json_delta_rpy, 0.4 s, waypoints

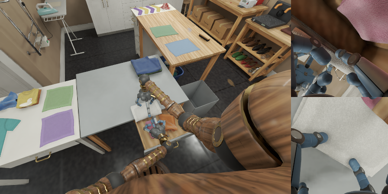R 624 -217 826, -14 2 -99, 12 99 0, 74, tips 0 -47 179, 146 0 158, 0 47 179, -145 0 159. L 471 -223 770, 91 2 -40, -40 4 -91, 15, tips 0 0 179, 34 0 132, 0 -35 132, -34 0 132. Base. Head -20 56. Camera 102 -27 1766, 52 -19 -83, -34 -94 0

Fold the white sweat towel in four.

{"right": {"position": {"x": -2.7, "y": 0.3, "z": -6.7}, "grip": 0.39, "thumb": {"thumb_x": 0.0, "thumb_y": -1.0, "thumb_z": -1.0}, "index": {"index_x": 0.6, "index_y": 0.0, "index_z": 0.5}, "middle": {"middle_x": 0.1, "middle_y": 0.3, "middle_z": 0.1}, "ring": {"ring_x": -1.7, "ring_y": 0.0, "ring_z": -1.6}}, "left": {"position": {"x": 0.1, "y": -0.1, "z": 0.0}, "thumb": {"thumb_x": 0.0, "thumb_y": 0.1, "thumb_z": 0.0}, "index": {"index_x": 0.1, "index_y": 0.0, "index_z": -0.1}, "middle": {"middle_x": 0.0, "middle_y": -0.1, "middle_z": -0.1}, "ring": {"ring_x": -0.1, "ring_y": 0.0, "ring_z": -0.1}}, "head": {"pan": 0.1, "tilt": 0.0}}
